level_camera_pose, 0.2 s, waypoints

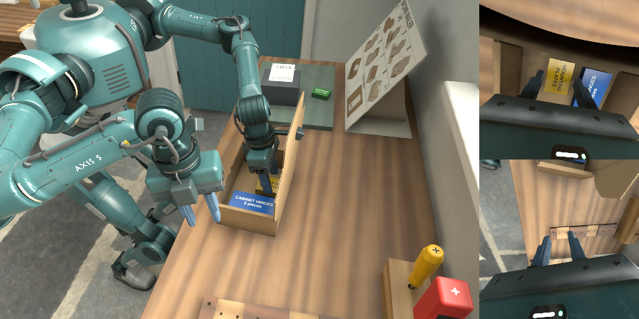R -79 478 367, 17 98 -4, 98 -17 5, 33. L 56 641 601, 20 98 -6, -29 0 -96, 58. Base. Camera 1430, -2 69 73, 100 4 0
R480620342517598496598483505033 L514660400520598494471500404058 B500500500

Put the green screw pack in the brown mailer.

R480619342518598496598483505033 L513647403519598495472500404058
